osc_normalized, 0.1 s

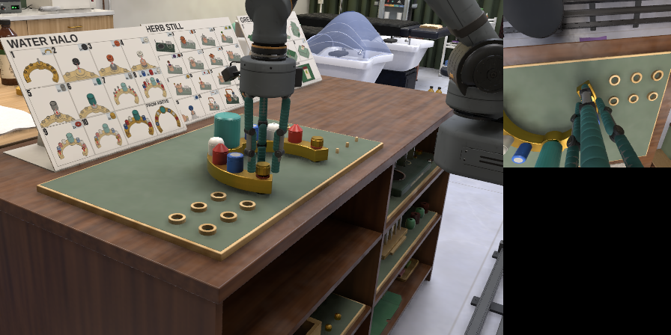R 430 314 76, 0 1 -100, -63 77 1, 36. Base. Camera -85 1132 426, 52 -78 -35, -83 -56 4

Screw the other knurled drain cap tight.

[0.000, 0.001, 0.002, -0.001, -0.001, 0.326, 0.43, 0.000, 0.000, 0.000]
